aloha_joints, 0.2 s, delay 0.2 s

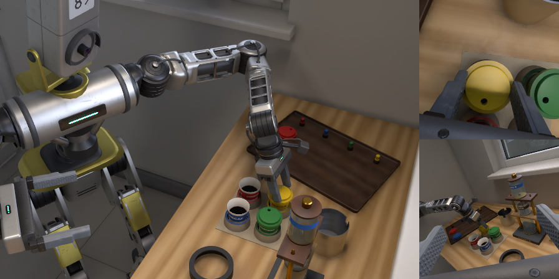R joints 47 30 2 110 -74 80 -14, 433 -142 390, 23 97 -7, 96 -24 -14, 110. L joints 62 83 -66 120 -112 78 63, 409 390 82, 30 14 -94, 42 -91 0, 52. Torso joints 317. Base. Camera 1036 -279 1025, -62 43 -65, 57 82 0
[1.075, 1.445, -1.159, 2.086, -1.962, 1.368, 1.103, 0.48, 0.821, 0.531, 0.040, 1.920, -1.300, 1.402, -0.236, 1.00, 0.317, 0.000, 0.000, 0.000]

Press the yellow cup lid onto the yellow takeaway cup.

[1.036, 1.425, -1.187, 2.043, -1.963, 1.336, 1.089, 0.43, 0.830, 0.528, 0.030, 1.912, -1.307, 1.401, -0.235, 1.00, 0.316, 0.000, 0.000, 0.000]
